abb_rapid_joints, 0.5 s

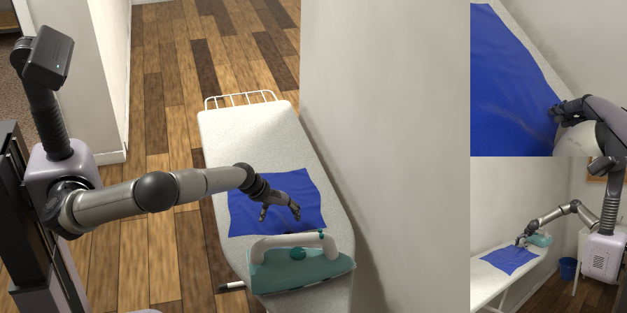R joints 123 28 42 93 80 41 -108, 602 -92 917, 1 0 -100, 100 0 1, 81, tips 13 -9 104, 18 89 104, 3 88 106, -11 90 102. Torso joints 723. Camera 376 -1094 1892, 9 80 -59, 99 -16 -6
MoveAbsJ [122.8,27.5,42.3,92.6,80.1,40.7,-108.4], vmax, fine, tool0;
g_MoveTo 80.6;
Set_thumb [12.5,-9.3,103.6];
Set_index [17.8,89.0,104.3];
Set_middle [2.6,88.2,105.6];
Set_ring [-10.5,89.9,102.2];
Set_torso [722.6];

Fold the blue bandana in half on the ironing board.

MoveAbsJ [123.0,27.4,42.7,91.9,81.3,41.1,-109.8], vmax, fine, tool0;
Set_thumb [12.8,-9.4,103.7];
Set_middle [3.0,88.7,105.1];
